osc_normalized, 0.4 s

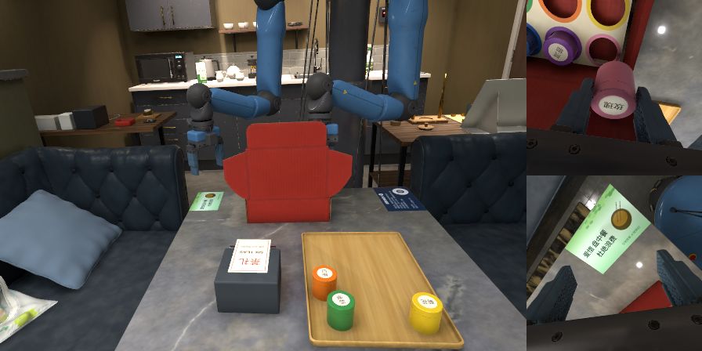R 421 -270 871, 0 0 -100, -98 17 0, 94. L 351 86 896, 19 10 -98, -47 88 0, 47. Base. Camera 1155 418 1226, -78 -51 -37, -53 85 -5

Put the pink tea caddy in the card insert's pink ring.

[0.000, 0.000, 0.000, 0.000, 0.000, 0.000, -1.00, 0.069, -0.090, -0.089, 0.029, -0.025, 0.043, 0.07, 0.000, 0.000, 0.000]
